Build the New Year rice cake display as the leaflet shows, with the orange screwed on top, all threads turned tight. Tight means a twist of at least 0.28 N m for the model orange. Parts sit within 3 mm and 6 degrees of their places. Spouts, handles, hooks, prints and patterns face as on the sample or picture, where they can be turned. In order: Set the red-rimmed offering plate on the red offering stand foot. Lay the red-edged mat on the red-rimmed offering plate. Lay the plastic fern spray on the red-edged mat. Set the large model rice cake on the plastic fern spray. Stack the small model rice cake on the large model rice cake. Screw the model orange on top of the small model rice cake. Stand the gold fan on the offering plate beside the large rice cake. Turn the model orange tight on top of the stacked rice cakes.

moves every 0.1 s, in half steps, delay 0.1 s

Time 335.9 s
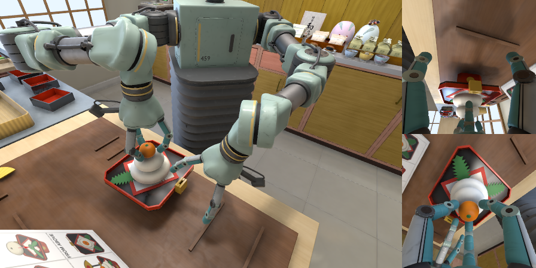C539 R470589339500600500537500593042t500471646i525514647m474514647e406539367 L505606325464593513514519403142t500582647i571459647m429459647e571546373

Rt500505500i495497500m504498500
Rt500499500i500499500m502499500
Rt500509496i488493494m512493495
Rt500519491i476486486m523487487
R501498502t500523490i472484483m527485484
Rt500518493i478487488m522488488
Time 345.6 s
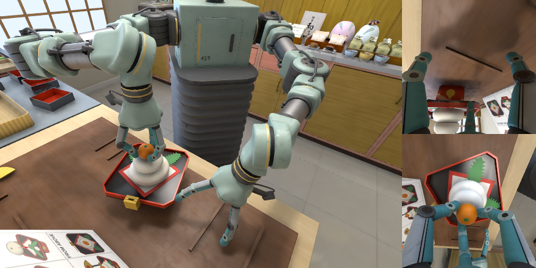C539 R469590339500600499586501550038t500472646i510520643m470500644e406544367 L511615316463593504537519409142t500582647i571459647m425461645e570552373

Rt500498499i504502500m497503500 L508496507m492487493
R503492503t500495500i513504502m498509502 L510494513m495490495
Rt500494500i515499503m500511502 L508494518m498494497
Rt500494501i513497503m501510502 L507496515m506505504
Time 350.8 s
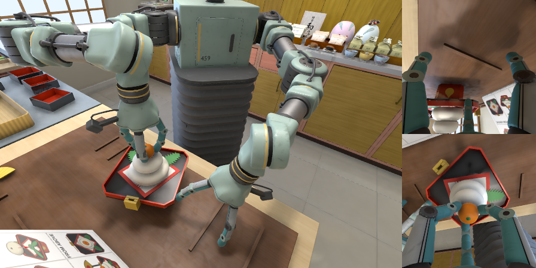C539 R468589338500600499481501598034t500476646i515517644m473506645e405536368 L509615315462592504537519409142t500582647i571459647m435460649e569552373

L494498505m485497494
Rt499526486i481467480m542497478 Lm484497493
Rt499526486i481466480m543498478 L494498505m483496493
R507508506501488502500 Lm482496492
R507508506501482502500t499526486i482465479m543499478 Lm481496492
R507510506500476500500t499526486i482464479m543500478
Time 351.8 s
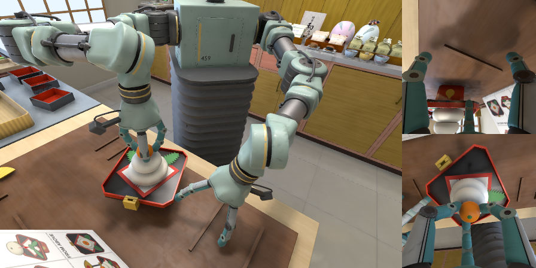C539 R469590338500600500473500596033t500476646i519518645m478506644e405536368 L509615316463593504537518409142t500582647i571459647m431461648e569552373

Rt498527486 Lm482494490
Rt498527486 Lm482494490
R504508505t498527486
Rt498529484i478458474m542504478 Lm481493490
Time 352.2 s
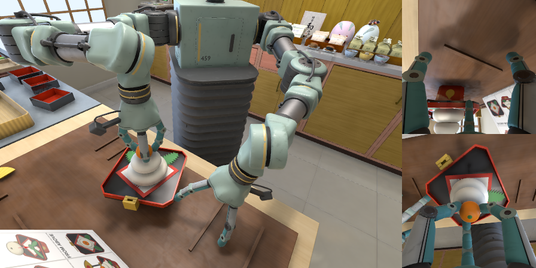C539 R468590338499600500471500596033t500476645i519518645m478507644e406536368 L509615316463593504537518409142t500582647i571459647m430460647e568552373

Rt498530483i476457472m543503476
Rt498531482i475457471m543501475
R504508505500488500500t498531482 Lm482493490
R504508505500482500500t498531482
R506508504499478498500t498531482
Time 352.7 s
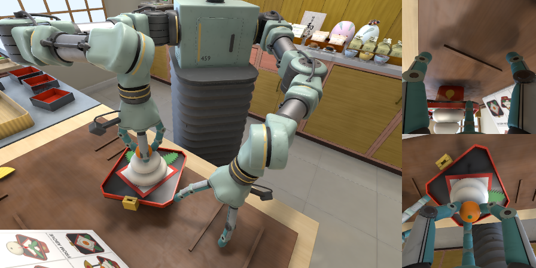C539 R468590338499600500471500596032t500476645i519518645m479509644e405536368 L510615316463593504537518409142t500582647i571459647m429460647e569552373

R506508504501478497500t498531482
R506508504501478497500t498531482
R506508504502480499500t498531482
Rt498531482 Lm483493490
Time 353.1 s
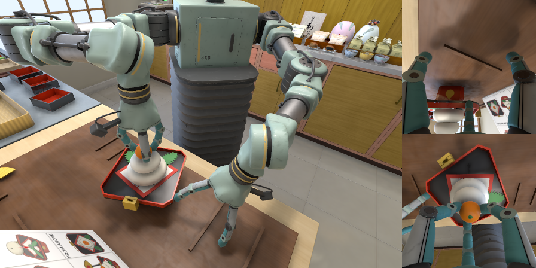C539 R468590338499600500464500593032t500477645i518519645m479508644e405535368 L510615316463593504537518409142t500582647i571459647m429460647e569552373

R507508506499486498500t498530482
Rt498530483
Rt498530483 Lm482493490
Rt498530483
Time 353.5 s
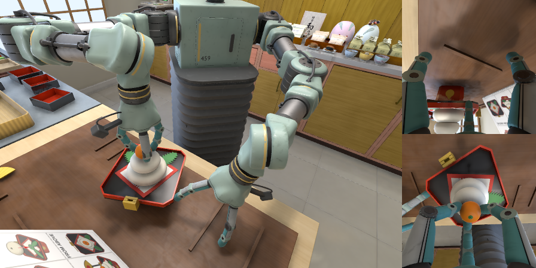C539 R468590338499600500461500592032t500477645i518520645m479508644e405535368 L509615316463593504537518409142t500582647i571459647m429459647e569552373

Rt498530483
Rt498530482
R507506506t499516493i478474485m526498489 L494496505
R507502506t500500501i499500500m501500500 L497496508
R507500506t500499500i501501500m499501500 L502496508
R506496504t500498499i502500500m498502500 L506494508
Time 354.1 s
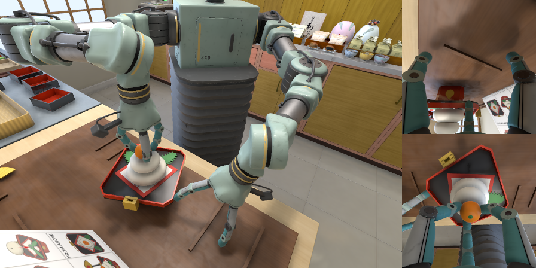C539 R468590338499600500460500592034t500476646i519521645m479507644e405535368 L509615316463593504537518409142t500582647i571459647m428459646e569552373

Rt500496499i501499500m496503500 L511494510
Rt500493500i504498500m493505501 L511494515m494495495
Rt500493502i507496501m494506502 L511496515m506500503
Rt500494502i507495501m495506502 Lm514505508
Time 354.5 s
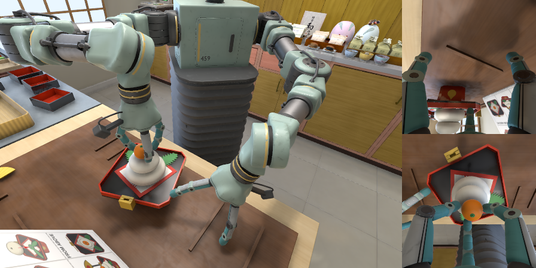C539 R469590338500600500458500591043t500472645i523524646m476510644e405535368 L510615317463593504538519409142t500582647i571459647m413453638e572552373

R501496502i507494501 Lm514505508
R496494502t500498500i505495500 Lm510504505
R494492501500512500500i504495500m499502500
R492492502500532500500i500499500
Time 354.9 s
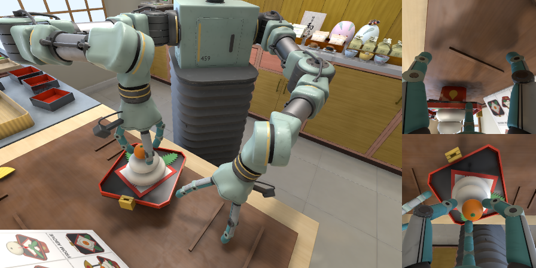C539 R469589338500600500457500590053t500466647i531518647m471516646e405535368 L511615317463593504538519409142t500582647i571459647m427458646e574552373

R495492503500564500500i498500500
R497496503500598500500i497501500
R499496503500622500500
R501498502500634500500
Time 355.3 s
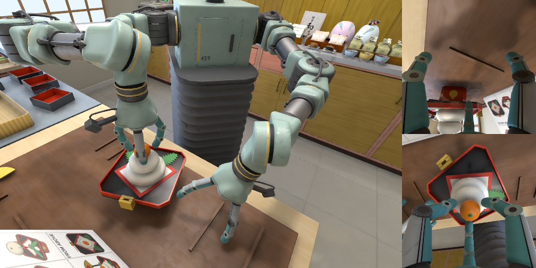C539 R467589338500600500484500599053t500466646i531517647m470517646e405536369 L511615317463593504538519409142t500582647i571459647m429459646e574552373

R501498502500638500500
R502496504500640500500
R502496504500630500500
R502496504500608500500
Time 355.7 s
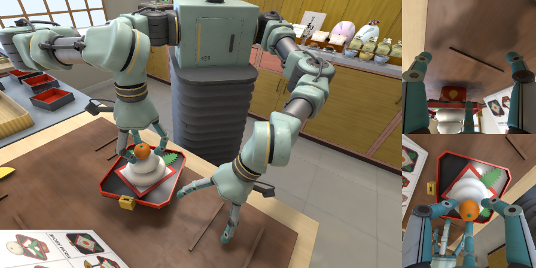C539 R467589338500600500556500583053t500466646i530517647m470517646e405540368 L511615317463593504538519409142t500582647i571459647m429459646e574552373

R502498504500576500500
R502498504500544500500
hold
hold
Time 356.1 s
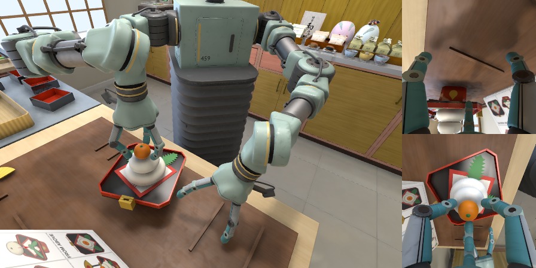C539 R467589338500600500589500545053t500466646i530517647m470517646e405542368 L511615317463593504538519409142t500582647i571459647m429459646e574552373

hold
hold
R496496500t500505500i495498500m504498500
R490496498
Rt500505500i495498500m504498500
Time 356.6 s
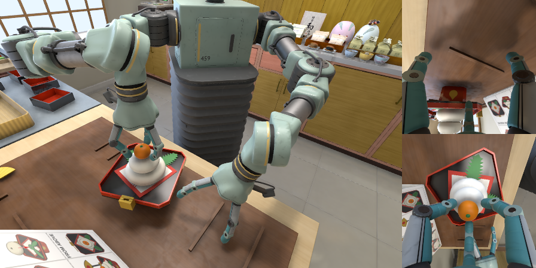C539 R467589338500600500590500543051t500467646i529517647m471517646e405543368 L511615317463593504538519409142t500582647i571459647m429459646e574552373

Rt500505500i496497500m504497500
R498498501t500505500i496497500
Rt500505500i500499500m501499500
Rt500505500m499500500
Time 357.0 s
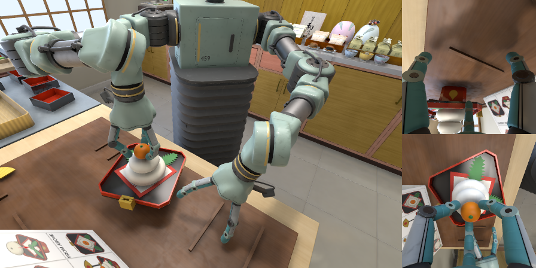C539 R466588337500600500590500543040t500474646i525515647m475515647e404542369 L511615317463593504538519409142t500582647i571459647m429459646e574552373

Rt500505500
R501498502t500505500
Rt500509496i485491494m513492495
Rt500515492i476486488m523487489
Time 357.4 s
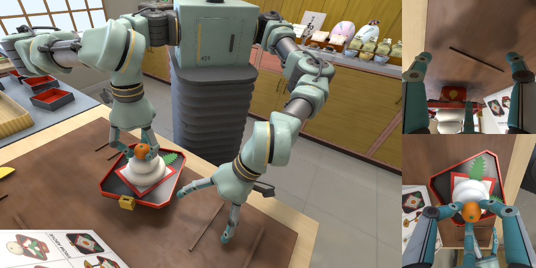C539 R466589337500600500590500543038t500478647i526515647m474515647e404542369 L511615317463593504538519409142t500582647i571459647m429459646e573552373

Rt500519489i470483483m528484485
Rt500522488i468481480m531483482
Rt500522488i468482480m530484482
hold
Rm530485482
L496496502
R503498503 L488496499
R503502503500498500500 L483496497
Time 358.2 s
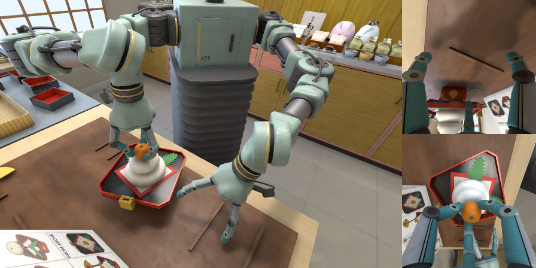C539 R466589337500600500591500543033t500480645i524513646m476512646e404543369 L511615317463593504538519409142t500582647i571459647m429459646e573552373

R503504501500496500500t500525485i464481476m534483478 L486498498
R503508501500490500500t500528483i461479472m537482475 L489498501
R503512501500482500500t500530480i458478467m541480470 L493498503
R503514501500476500500t500530481i458477468
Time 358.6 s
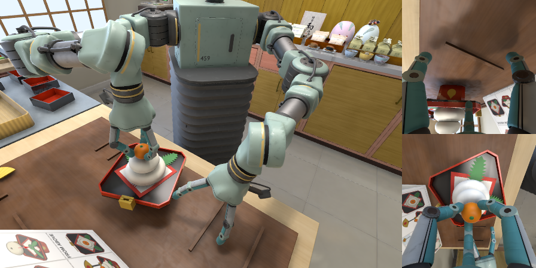C539 R465589337500600500590500544033t500481645i524513646m476512646e404543369 L508615317463593504537519409142t500582647i571459647m429459646e570552373

R503514503501468502500 L497498503
R503514503501466502500i460476469m542481470
R503512503501464502500 L495498503m498499499
R503512501501468502500i462474469m544484470 Lm497499499
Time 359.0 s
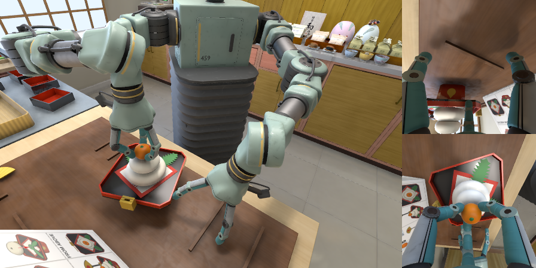C539 R466589337500600499582500557032t500481645i521516645m475510645e404542369 L508615317462593504538519409142t500582647i571459647m431460647e569552373

R503512501501470502500i463474470m542482470 L495498504m496498498
R504512500501476502500 Lm494498498
Ri466472471m544485470
Lm493496497
